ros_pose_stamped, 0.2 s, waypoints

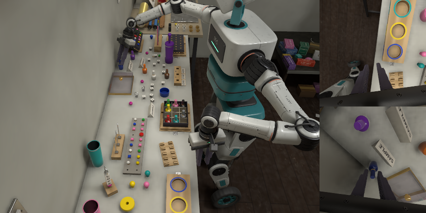R 586 -466 56, 36 22 -91, -51 86 0, 30. L 299 419 123, 0 0 -100, 100 5 0, 25. Base. Camera 578 1018 1029, -12 -72 -69, -99 17 0
right_pose: {position: {x: 0.5861, y: -0.4662, z: 0.0556}, orientation: {x: -0.258, y: 0.941, z: 0.057, w: 0.209}}
right_gripper: {position: 0.0301}
left_pose: {position: {x: 0.2994, y: 0.4191, z: 0.1232}, orientation: {x: -0.689, y: -0.725, z: 0.001, w: 0.001}}
left_gripper: {position: 0.0250}
base: {forward: 0.0000, left: 0.0000, turn_left: 0.000}

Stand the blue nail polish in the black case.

right_gripper: {position: 0.0001}
left_pose: {position: {x: 0.2995, y: 0.4191, z: 0.1232}, orientation: {x: -0.689, y: -0.725, z: 0.001, w: 0.001}}
